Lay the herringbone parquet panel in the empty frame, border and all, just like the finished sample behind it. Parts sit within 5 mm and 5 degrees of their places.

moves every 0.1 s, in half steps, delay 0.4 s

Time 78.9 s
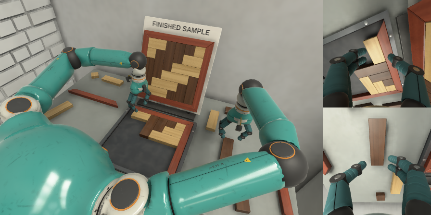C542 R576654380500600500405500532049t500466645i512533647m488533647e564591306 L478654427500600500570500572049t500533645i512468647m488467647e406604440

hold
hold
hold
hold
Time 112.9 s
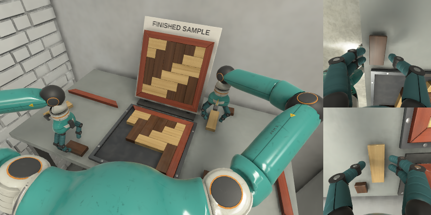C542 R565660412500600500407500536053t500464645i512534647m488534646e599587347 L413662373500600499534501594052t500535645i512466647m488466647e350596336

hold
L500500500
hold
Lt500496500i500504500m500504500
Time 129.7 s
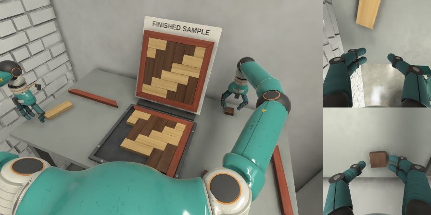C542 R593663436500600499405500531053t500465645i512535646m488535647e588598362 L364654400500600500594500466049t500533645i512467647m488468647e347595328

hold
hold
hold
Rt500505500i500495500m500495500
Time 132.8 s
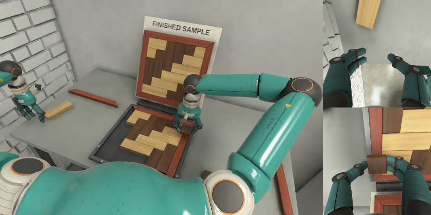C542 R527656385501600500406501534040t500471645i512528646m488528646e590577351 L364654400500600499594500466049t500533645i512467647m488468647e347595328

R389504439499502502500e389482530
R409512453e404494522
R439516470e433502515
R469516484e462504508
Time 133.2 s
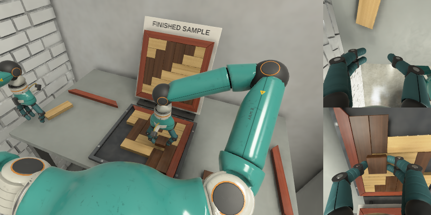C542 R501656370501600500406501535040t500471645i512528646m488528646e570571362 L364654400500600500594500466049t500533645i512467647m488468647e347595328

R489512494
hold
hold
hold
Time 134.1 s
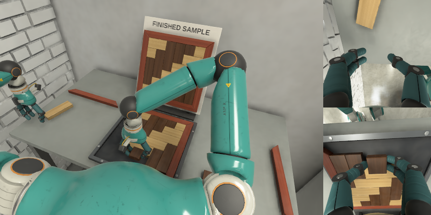C542 R480659359500600500407500536040t500471645i512528646m488528646e547569367 L364654400500600500594500466049t500533645i512467647m488468647e347595328

R500528503
R502526507
R502520507
R502512504
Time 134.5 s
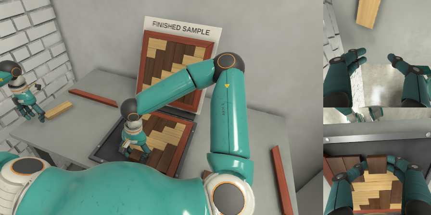C542 R480662358499600499407500536040t500471645i512528646m488528646e547571368 L364654400500600500594500466049t500533645i512467647m488468647e347595328

hold
hold
hold
Rt500507498i500494499m500494499
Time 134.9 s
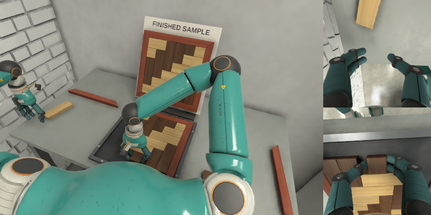C542 R480667359499600498407500536040t500471645i512528646m488528646e546574370 L364654400500600500594500466049t500533645i512467647m488468647e347595328

R500498500500500497500t500500499i500499500m500499500
R499494502496500486500t500499500i500502500m500502500
R496488502492500478500t500498500i500503500m500503500
R493486502492500472500t500498500i500504500m500503500
R497488500492500472500m500502500e446496497
R505494497494500482500m500502500
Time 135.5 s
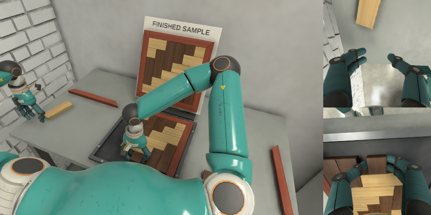C542 R480667359500600499407500536041t500470645i512528647m488528647e545574370 L364654400500600500594500466049t500533645i512467647m488468647e347595328

R515498494496500492500t500499500
R522500492500500497500
R524502494
R519504493
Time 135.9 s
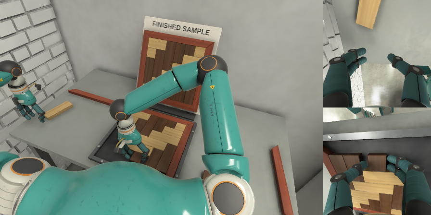C542 R480665359520598492409521536047t500468645i512532647m488531647e534574370 L364654400500600500594500466049t500533645i512467647m488468647e347595328

R515504494
R510502498
hold
hold
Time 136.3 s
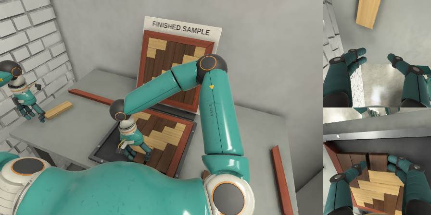C542 R484665358522597492409523535048t500467645i512532647m488532647e537573370 L364654400500600500594500466049t500533645i512467647m488468647e347595328

R497494500500500503500
R496486502502500504500i500498500m500498500
R497468500505500512500
R501452498509500520500i500499500m500499500
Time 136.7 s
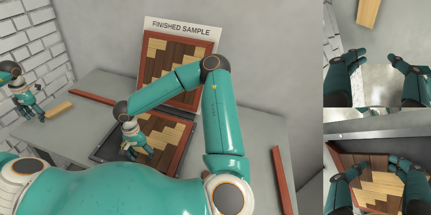C542 R486665357522597492409523535050t500467645i512534647m488534647e538573370 L364654400500600500594500466049t500533645i512467647m488468647e347595328

R507454498510500526500e564470475
R508468496508500525500e559476476
R504482498504500517500e540490486
R501494498504500508500
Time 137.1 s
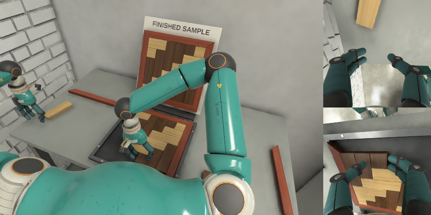C542 R485660358515599494408516536048t500467645i512532647m488532647e541571369 L364654400500600500594500466049t500533645i512467647m488468647e347595328

hold
hold
hold
B499501498
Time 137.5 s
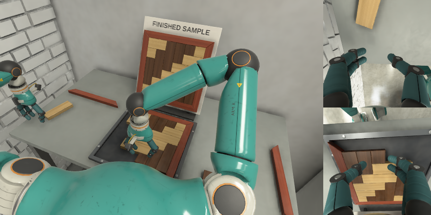C542 R486654357500600500407501536048t500467645i512532647m488532647e553566364 L364654400500600500594500466049t500533645i512467647m488468647e347595328

B496506490
R500500500 B493514480
B489522469
B486528461
B484532454
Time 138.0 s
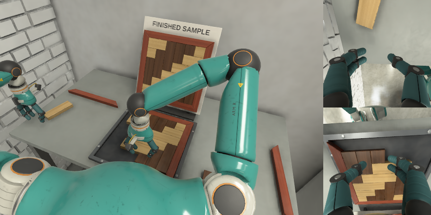C542 R486654357500600501407500537048t500467645i512532647m488532647e554566364 L364654400500600500594500466049t500533645i512467647m488468647e347595328

B483534451
B483533452
B485531455
B487528460
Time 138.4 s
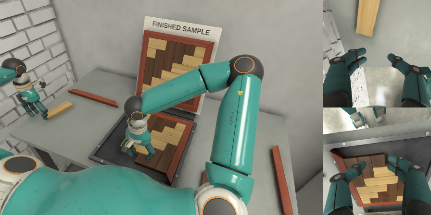C542 R484654353500600500410500544048t500467645i512532647m488532647e552566354 L366654405500600500591500458049t500533645i512467647m488468647e343595335

B489523467
B491516476
B495509487
hold
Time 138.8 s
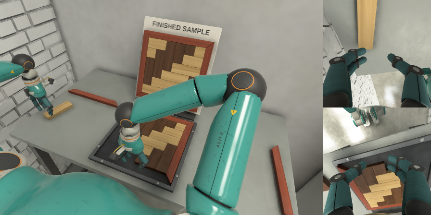C542 R479654345500600501418500557048t500467645i512532647m488532647e547566337 L370654414500600500584500446049t500533645i512467647m488468647e337595348

hold
hold
hold
hold
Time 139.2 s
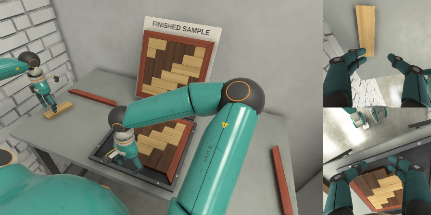C542 R475654342500600501422500563048t500467645i512532647m488532647e543566328 L372654419500600500580500439049t500533645i512467647m488468647e334595356

hold
hold
R507500501t500497501i500502500m500502500 Lt500503500i500498500m500498500
R517500501500498500500 L497502500
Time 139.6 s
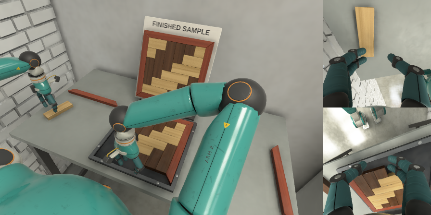C542 R476654342500600500422500563048t500467645i512532647m488532647e543566328 L372654419500600500580500440049t500533645i512467647m488468647e335595356

R543500502500494500500t500498500 L494514501500498500500
R570500503500490500500 L493524502t500501500
R597500502500486500500i500501500m500501500 L496526502500498500500
R615500499500484500500e594522424 L497520500
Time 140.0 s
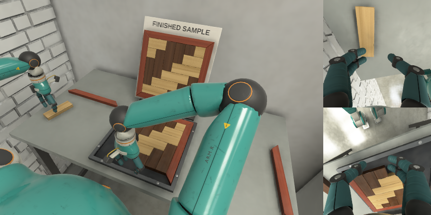C542 R477654342500600501422500562050t500466645i512533647m488533647e543566328 L372654419500600500580500439050t500534645i512467647m488467647e335595356

R621500491498484499500e594520409
R624500486498484499500e587528401 L498502499
R620500480500484497500e578536396 L500500500
R623500474500484497500e569538386
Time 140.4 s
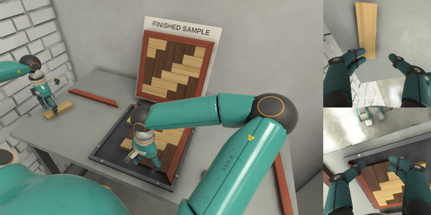C542 R496654343499600501416499554052t500465645i512534647m488534647e562571316 L371659420500600500580500441053t500536645i512466647m488466647e334596356

R621502467498482499500e554536381
R613502464498484499500
R597514464500486497500
R575526469500488497500
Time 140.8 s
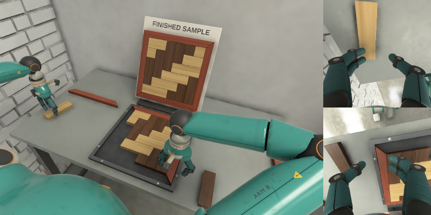C542 R519654339499600500411500545053t500465645i512534647m488534647e576576300 L371660419500600500580500441053t500536645i512466647m488466647e334595356

R548526480
R526520490500496500500
R510510498
hold
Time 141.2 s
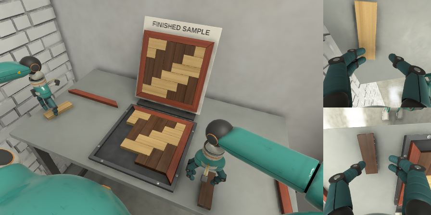C542 R542656332499600500406499535053t500465645i512534647m488534647e585584275 L371659419500600500580500441053t500536645i512466647m488466647e334595356

hold
hold
hold
R496508502501500498500
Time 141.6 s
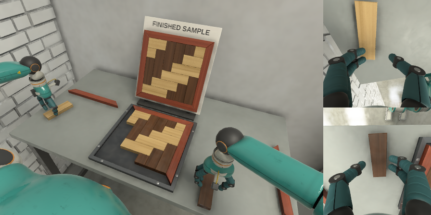C542 R547660330499600500405499532053t500465645i512534647m488534647e586587268 L371660419500600500580500441053t500536645i512466647m488466647e334596356

R492518504
R493530502
R496536502
R500532500
R500522500
R500512500
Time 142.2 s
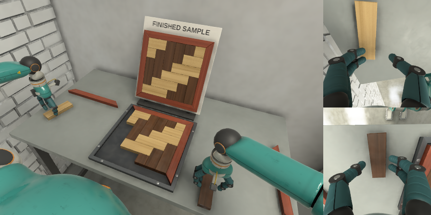C542 R546662330500600500405500532053t500465645i512534647m488534647e587587270 L371659419500600500580500441053t500536645i512466647m488466647e334596356

hold
hold
hold
R500500500t500505500i500495500m500495500
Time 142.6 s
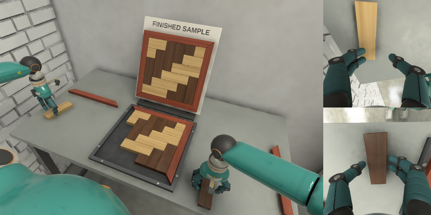C542 R546668331500600500405500532053t500465645i512534647m488534647e587589272 L371659419500600500580500441053t500536645i512466647m488466647e334596356

R500502500
Ri500495500m500495500
Rt500505500i500495500m500495500
Rt500501500i500499500m500499500
Rt500507499i500495499m500494499
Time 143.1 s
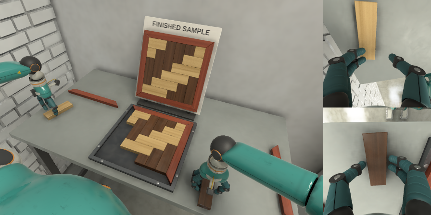C542 R546669331500600500405500532049t500466645i512533647m488533647e587589272 L371659419500600500580500441053t500536645i512466647m488466647e334596356

R500494500t500516496i500488497m500488497
R500486500t500522493i500483495m500483495
R499466502t500519494i500485496m500485496
R495450503i500485496m500485496
R483444512t500517495i500486497m500486497
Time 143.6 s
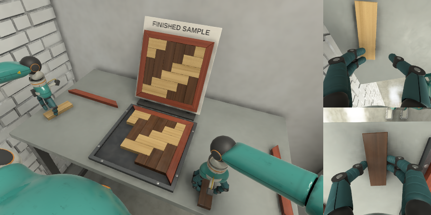C542 R546669331500600500405500532042t500470645i512529647m488529647e587589272 L371660419500600500580500441053t500536645i512466647m488466647e334596356

R467452524t500516495i500487497e488472537
R442470542t500515496m500487497
R419486557i500488497
R404496566500502500500t500514496m500488497 L499500502
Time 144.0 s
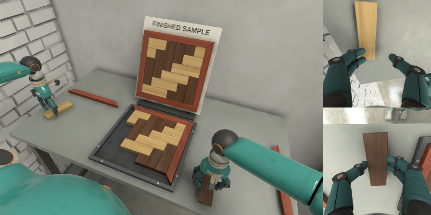C542 R545661331500600501405500532039t500472645i512528646m488528646e587588271 L371659419500600500580500441053t500536645i512466647m488466647e334596356

R397500571e444466627
R396500569500502500500i500489497m500489497
R396498569t500513496
R396500569
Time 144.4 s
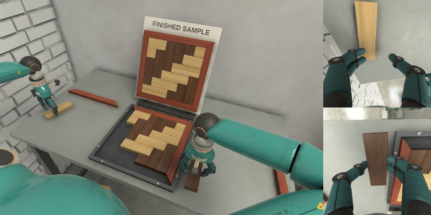C542 R531655341501600500405500532039t500472645i512528646m488528647e583581285 L371659419500600500580500441053t500536645i512466647m488466647e334596356

R397500571502502501500e416494592
R397500571e410498584
R396498572e405504577
R397500571502502501500e403508567
